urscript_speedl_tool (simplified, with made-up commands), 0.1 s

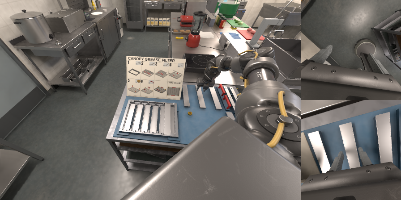R 395 636 683, 3 97 26, 99 0 -11, 46. L -600 372 -51, 0 100 0, 82 0 57, 110. Base. Head -35 48. Camera 698, 0 74 67, 100 0 0

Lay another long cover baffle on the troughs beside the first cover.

right: speedl(in_tool([-0.017, 0.001, 0.077, 0.00, 0.00, 0.00]), a=5)
right: rq_move(148)
left: speedl(in_tool([0.000, 0.000, 0.000, 0.00, 0.00, 0.00]), a=5)
left: rq_move(0)
set_base([0.000, 0.000, 0.00])
set_head([0.00, 0.00])
